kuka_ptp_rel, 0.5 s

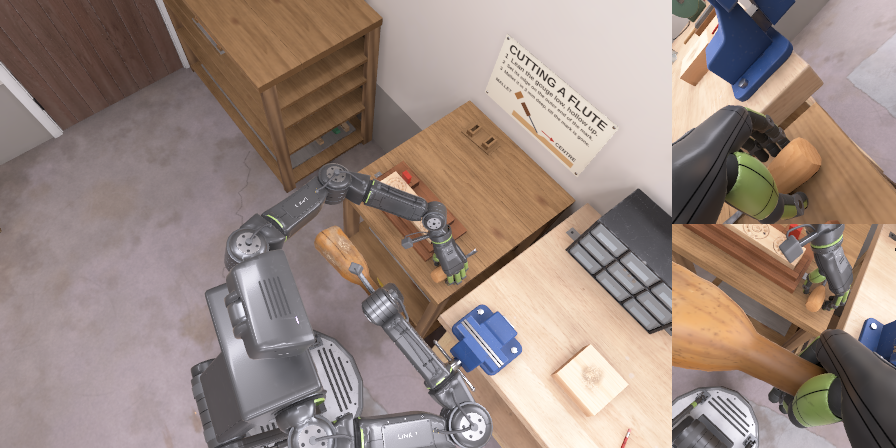R joints 84 19 -78 128 74 -93 96, 297 37 1033, -37 10 -92, 91 26 -33, 0, tips 13 52 118, 20 40 121, 5 35 117, -11 44 118, -26 45 107. L joints 73 30 -87 69 107 -51 -56, 559 83 874, 6 0 -100, -14 99 -1, 49, tips 15 -14 125, 21 -78 125, 4 -77 126, -12 -78 122, -27 -81 109. Torso joints 455. Base. Camera 107 -254 2278, 14 39 -91, 93 -37 -2

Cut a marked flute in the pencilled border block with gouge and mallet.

L: PTP_REL {A1 -0.04, A2 -0.13, A3 0.06, A4 -0.28, A5 0.06, A6 -0.06, A7 -0.18}
L: GRIP(20.9)
L: SET_thumb({thumb_x 0.1, thumb_y -6.7, thumb_z 0.0})
L: SET_index({index_x 0.0, index_y 6.5, index_z 0.1})
L: SET_middle({middle_x 0.1, middle_y 8.7, middle_z 0.0})
L: SET_ring({ring_x 0.0, ring_y 8.6, ring_z 0.0})
L: SET_little({little_x 0.1, little_y 5.9, little_z 0.0})
